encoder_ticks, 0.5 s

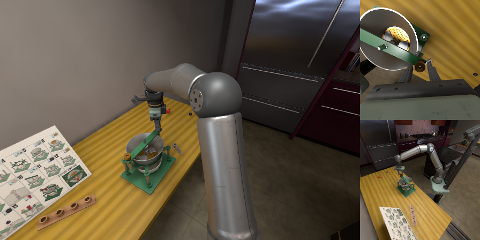R joints 6 29 21 85 -11 67 118, 591 80 216, 0 0 -100, 98 -20 0, 38. Torso joints 539. Base. Camera 16 127 703, 75 -21 -62, -26 -96 0
2122,2380,2288,3020,1923,2815,3391,38,539,0,0,2048

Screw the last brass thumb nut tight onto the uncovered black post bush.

2222,2408,2442,3021,1835,2829,2737,38,540,0,0,2048
